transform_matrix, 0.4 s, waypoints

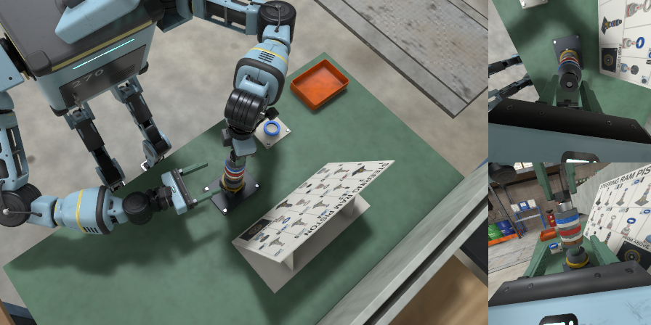R 515 69 960, 19 98 0, 98 -19 -1, 76. L 532 143 1052, 0 -1 -100, 93 -38 1, 41. Camera 877 -201 1989, -30 33 -90, 61 78 8
right matrix: 0.008 0.982 0.187 0.515 -0.002 -0.187 0.982 0.069 1.000 -0.008 0.001 0.960; gripper: 0.076
left matrix: 0.377 0.926 0.003 0.532 0.926 -0.377 -0.013 0.143 -0.011 0.008 -1.000 1.052; gripper: 0.041

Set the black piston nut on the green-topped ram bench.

right matrix: 0.009 0.982 0.187 0.515 -0.002 -0.187 0.982 0.069 1.000 -0.009 0.001 0.960
left matrix: 0.968 0.251 0.001 0.532 0.251 -0.968 -0.012 0.143 -0.002 0.012 -1.000 1.051
